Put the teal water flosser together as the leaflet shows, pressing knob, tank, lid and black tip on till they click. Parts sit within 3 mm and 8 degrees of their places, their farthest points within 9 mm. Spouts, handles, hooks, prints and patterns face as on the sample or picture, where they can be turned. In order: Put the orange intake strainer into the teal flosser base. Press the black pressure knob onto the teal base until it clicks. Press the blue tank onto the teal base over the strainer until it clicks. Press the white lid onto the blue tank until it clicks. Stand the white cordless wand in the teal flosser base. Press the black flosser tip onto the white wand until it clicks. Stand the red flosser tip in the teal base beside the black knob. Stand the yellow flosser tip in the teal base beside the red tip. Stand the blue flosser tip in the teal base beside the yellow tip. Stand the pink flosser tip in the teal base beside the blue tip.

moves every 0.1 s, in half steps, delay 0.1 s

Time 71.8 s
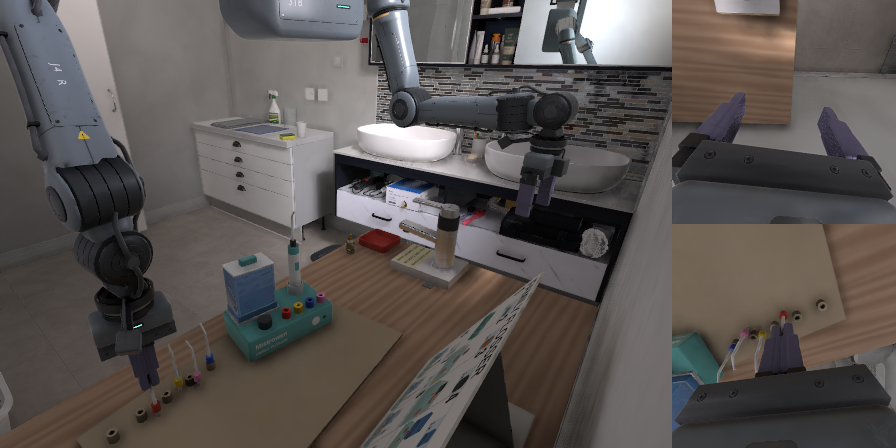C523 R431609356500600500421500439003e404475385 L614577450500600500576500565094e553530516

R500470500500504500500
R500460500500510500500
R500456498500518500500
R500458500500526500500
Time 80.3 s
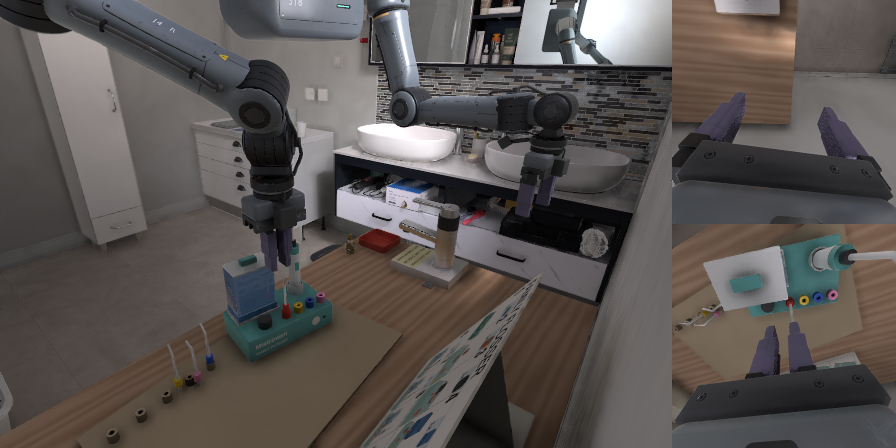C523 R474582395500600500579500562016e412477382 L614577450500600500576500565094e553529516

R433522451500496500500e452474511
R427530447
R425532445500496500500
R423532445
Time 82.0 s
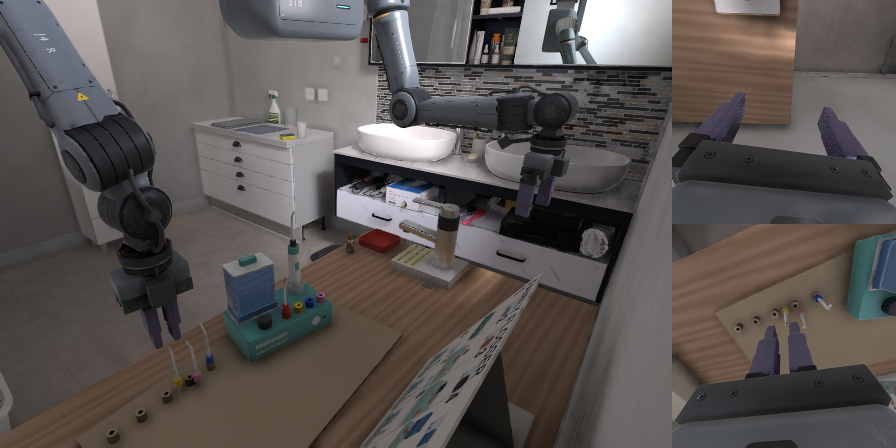C523 R435600367500600500574500567016e395472389 L614577450500600500576500565094e553530516

R502540500500498500500e526524492
R500532502
R500518500500500500484
R498510500
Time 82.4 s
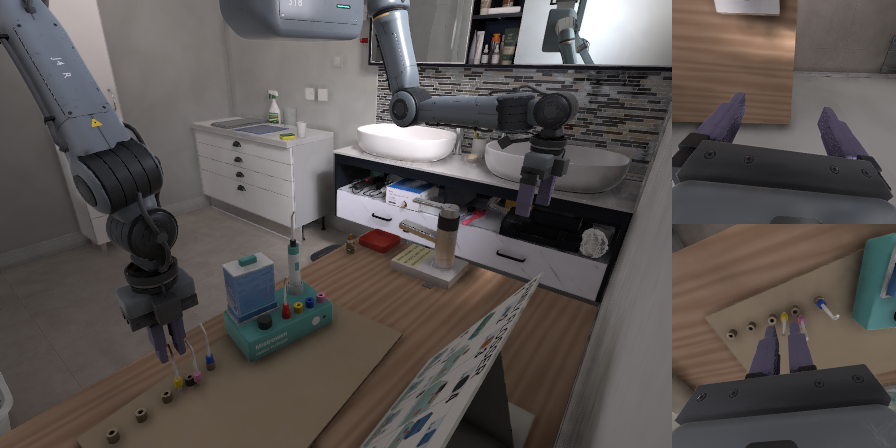C523 R435607368500600500574500567016e399476388 L614577450500600500576500565094e553529516

hold
hold
R500500500
hold
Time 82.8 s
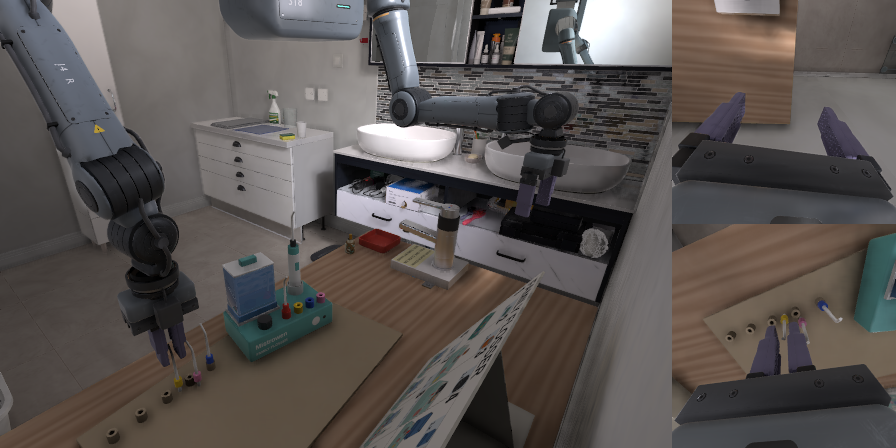C523 R435608368500600500574500567008e399476388 L614577450500600500576500565094e553529516

hold
hold
hold
R500492500
R500482500500498500500
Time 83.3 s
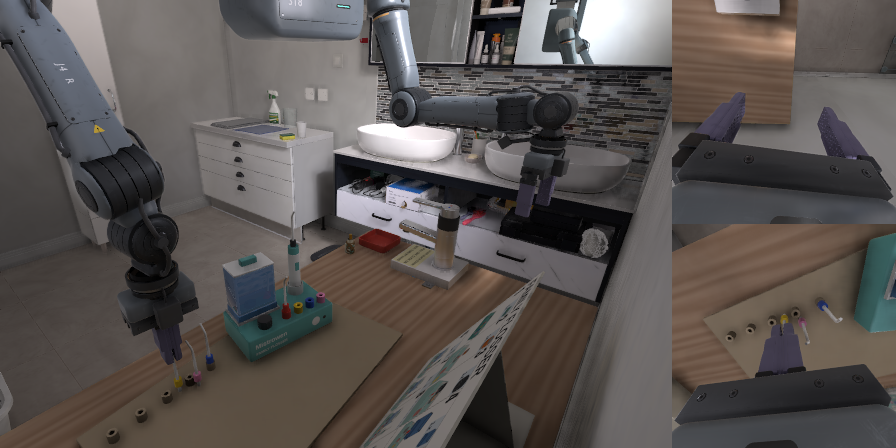C523 R435608368500600500574500567003e399476388 L614577450500600500576500565094e553529516

R500470500500494500500
R498460500500490500500
R500452500500484500500
R500448500500474500500
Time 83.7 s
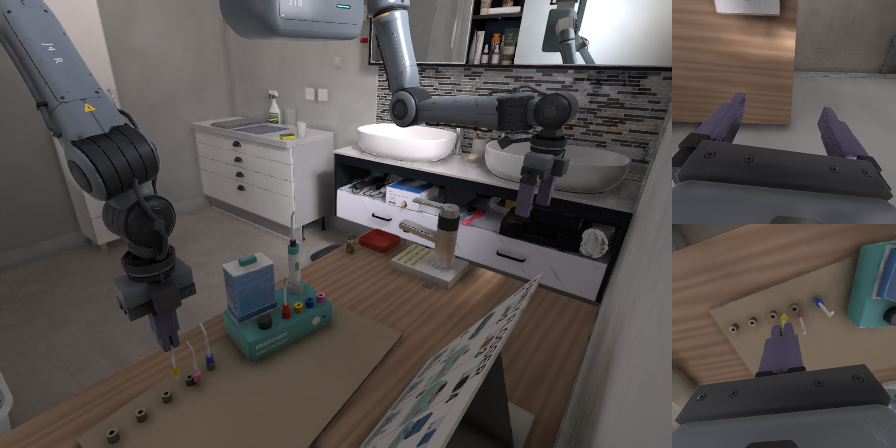C523 R435600368500600500570500572003e395472389 L614577450500600500576500565094e553529516

R500450500500468500500
R500450498500466500500
R500450500500464500500
R500452500500464500500
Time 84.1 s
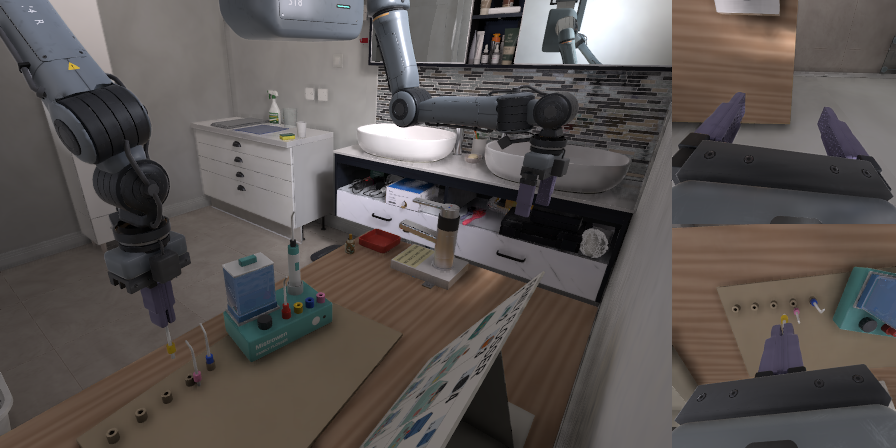C523 R435587368500600500547500589003e389464391 L614577450500600500576500565094e553529516

R504456502500464500500
R510460506500464500500
R520466514500464500500
R526474520502466502500
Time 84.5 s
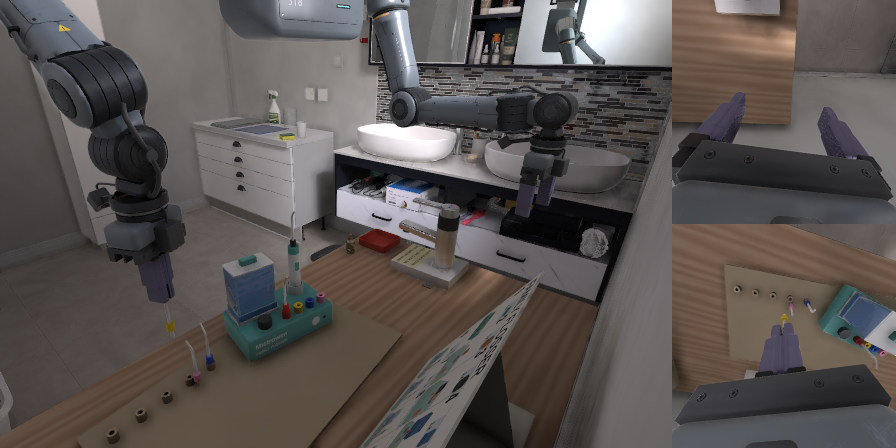C523 R437579369500600499523501597003e386461392 L614577450500600500576500565094e553529516

R532478523500466502500
R536480525500464500500
R534482527500464500500
R534484527500464500500
